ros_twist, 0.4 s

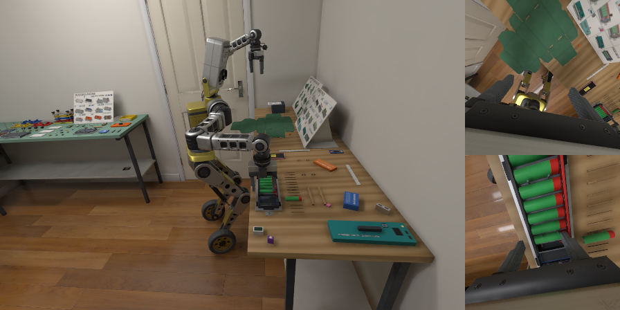R 110 -639 42, 1 -1 -100, 94 -35 1, 73. L 357 81 408, 0 0 -100, 21 -98 0, 110. Base. Camera -164 -1367 612, 18 87 -46, 96 -25 -9

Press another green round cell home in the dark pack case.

right_twist: {linear: {x: 0.073, y: -0.055, z: 0.073}, angular: {x: 0.00, y: 0.00, z: 0.00}}
right_gripper: {position: 0.080}
left_twist: {linear: {x: 0.000, y: 0.000, z: 0.000}, angular: {x: 0.00, y: 0.00, z: 0.00}}
left_gripper: {position: 0.110}
cmd_vel: {linear: {x: 0.000, y: 0.000}, angular: {z: 0.000}}
